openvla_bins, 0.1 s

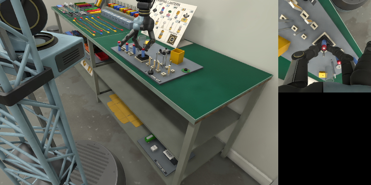R 22 -265 1013, -2 80 59, -98 -13 13, 12, tips 0 -21 177, 30 126 155, 0 14 176, -30 126 155. Camera 1288, 2 -80 -60

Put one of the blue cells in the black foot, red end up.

128 130 129 128 128 128 0 128 128 128 128 128 128 128 128 128 128 128 128
